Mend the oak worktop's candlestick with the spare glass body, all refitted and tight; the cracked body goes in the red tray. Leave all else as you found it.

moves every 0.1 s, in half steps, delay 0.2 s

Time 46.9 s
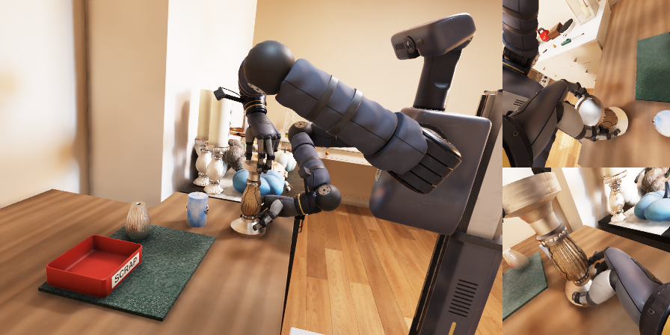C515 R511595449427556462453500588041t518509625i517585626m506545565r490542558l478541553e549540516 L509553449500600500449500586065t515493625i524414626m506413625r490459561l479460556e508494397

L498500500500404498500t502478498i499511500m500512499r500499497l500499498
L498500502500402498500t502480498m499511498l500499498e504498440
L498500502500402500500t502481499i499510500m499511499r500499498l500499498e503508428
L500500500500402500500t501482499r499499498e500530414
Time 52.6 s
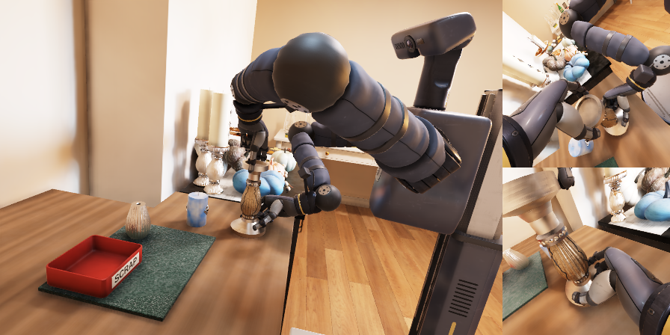C515 R511595449427556462453500588041t518509625i517585626m506544565r490542559l478541553e549539516 L510553448500600500467500406076t515498625i524407625m507407625r490459558l478459553e519497350

L498500502500606500500r500500502e460510584
L498502502500606500500r500500502
L498502500500606500500r500501503l500500502e472506590
L498502500500606500500r500500502
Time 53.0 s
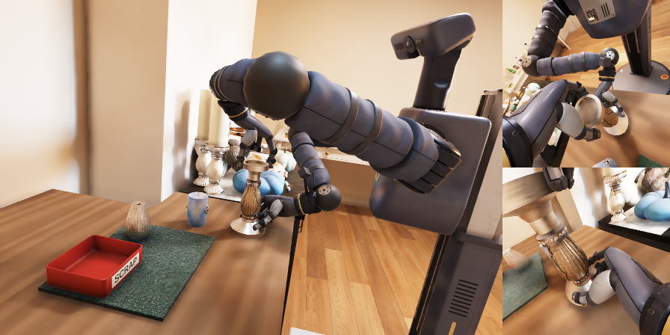C515 R511595449427556462453500588041t518509625i517585626m506544565r490542559l478541553e549539516 L509552448500600500407500464077t515499625i523407625m507407625r490460563l478461558e508502369

L498500502500604500500r500500502e488492587
L498502502498604500500e497484580
L498500500498606502500e503478570
L498500500500606502500e512464559
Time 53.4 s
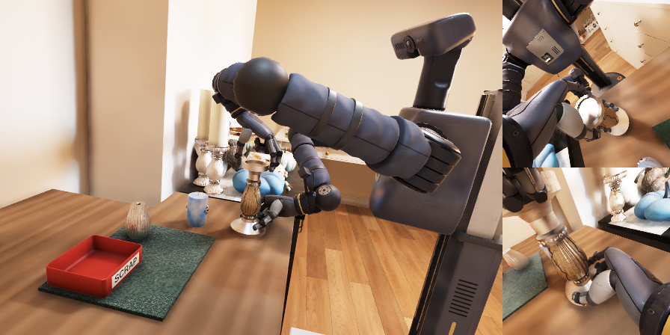C515 R511595449427556462453500588041t518509625i517585626m506544565r490542559l478541553e549539516 L509552448500600501405500531077t515499625i523407625m507407625r490460565l478461559e506503383

L498500500500604502500t500497500i500503500m500503500e519454547
L498500500500588500500t500496500i500505500m500505500e518460533
L498500500498566500500t500496500m500505500e515472519
L498502500500536500500t500496500i500505500m500505500
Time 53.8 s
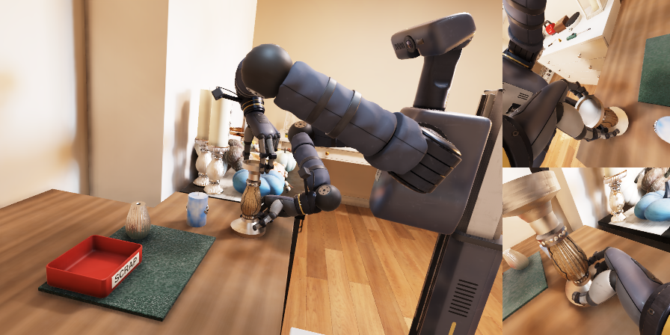C515 R511595449427556462453500588041t518509625i517585626m506544565r490542559l478541553e549539516 L509552448500600500454500589074t515498625i523409625m507409625r490460566l478461559e508496396

L500502500500514500500t500499500
L498502500500502500500t500489500i500505500m500505499r500500499l501500499
Lt501476499i500510500m500510499r500500497l501500497
Lt501465495i499515499m499515497
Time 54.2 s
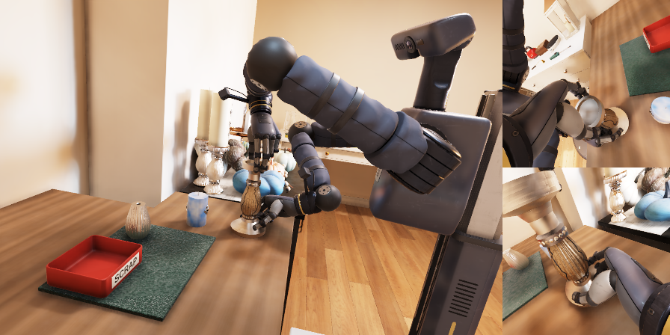C515 R511595449427556462453500588041t518509625i517585626m506544565r490542559l478541553e549540516 L509552448500600500476500597068t516496624i523413625m507413625r490460566l478461559e509492398

Lt501468496r500500497
L498502500500490500500t501470496i499516499m500516498r500500497l501499498
L500502500500470500500t501473497i499514499m500515498l501499498e500498498
L500502500500446500500t502476497i499513499m500513498r500500497l501499498
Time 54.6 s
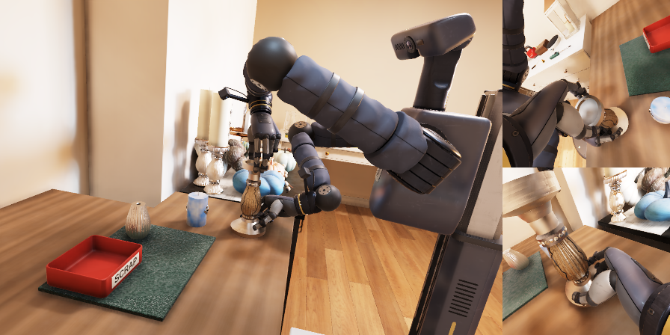C515 R511595449427556462453500588041t518509625i517585626m506544565r490542559l478541553e549540516 L509552449500600500473500596064t515493625i523414625m506413625r490460562l479461556e509493398

L500502502500424500500t502477497i499511499m499512498r500499497l500500498e497502484
L498500502500410498500t502479498l500500498
L498500502500404498500t502481499i499510500m500511499r500499497l500500498e499502462
L498500500500404500500t501483499i499509500m500509499l500499498
